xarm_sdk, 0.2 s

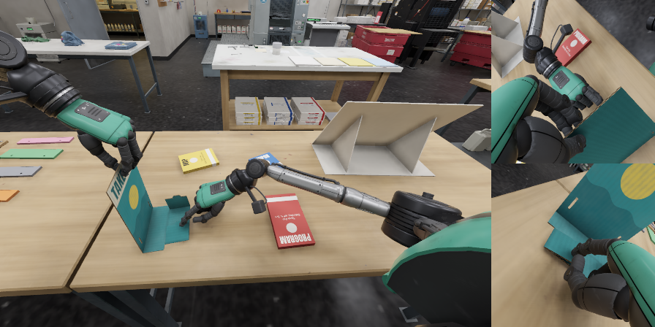R 446 -61 4, 6 25 -97, 17 95 26, 0, tips 33 78 94, 29 111 121, 6 41 64, -10 38 59, -22 38 55. L 480 80 219, 4 4 -100, 37 93 5, 0, tips 14 -39 124, 23 -52 124, 6 -49 124, -10 -43 56, -22 -42 51. Base. Camera 114 -34 494, 69 -31 -65, -38 -92 3
right.set_servo_cartesian([446.3, -61.2, 3.6, 165.2, 0.6, 169.7])
right.set_gripper_position(0)
right.move_thumb(32.9, 78.4, 94.4)
right.move_index(28.7, 110.6, 121.5)
right.move_middle(5.5, 40.6, 63.7)
right.move_ring(-9.9, 37.7, 58.6)
right.move_little(-22.0, 37.8, 54.9)
left.set_servo_cartesian([479.7, 79.7, 218.5, 177.3, 1.3, 158.4])
left.set_gripper_position(0)
left.move_thumb(14.4, -38.8, 123.7)
left.move_index(23.3, -52.4, 124.3)
left.move_middle(5.8, -49.4, 123.8)
left.move_ring(-9.9, -42.7, 56.0)
left.move_little(-21.9, -41.8, 51.1)
base.move(0.0, 0.0, 0.0)

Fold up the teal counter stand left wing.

right.set_servo_cartesian([447.5, -62.1, 1.2, 165.3, 0.7, 169.7])
right.move_index(28.6, 109.3, 121.8)
right.move_middle(5.5, 40.7, 63.6)
right.move_ring(-10.0, 37.7, 58.5)
right.move_little(-21.8, 37.9, 55.0)
left.set_servo_cartesian([480.0, 79.8, 216.0, 177.2, 1.2, 158.4])
left.move_thumb(12.7, -52.9, 118.3)
left.move_index(22.6, -47.0, 122.8)
left.move_middle(5.1, -41.4, 119.2)
left.move_ring(-10.0, -42.9, 55.8)
left.move_little(-21.5, -41.9, 51.2)
base.move(-0.1, 0.0, 0.0)
